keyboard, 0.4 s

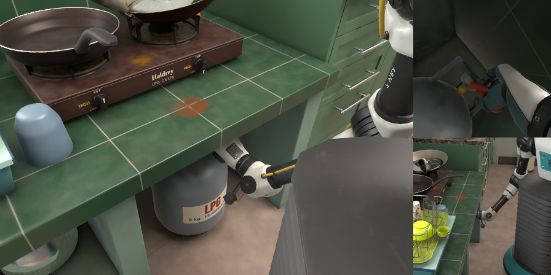R 17 635 712, -44 54 72, -50 -81 30, 35, tips 15 24 124, 21 71 126, 3 78 127, -13 70 122, -27 72 109. Camera 1041, 1 64 76, 100 -2 0

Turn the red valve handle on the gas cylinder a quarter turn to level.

> a4 f11 s4 k10 q1 j12 x16 index 0 0 -1 middle 2 -5 -4
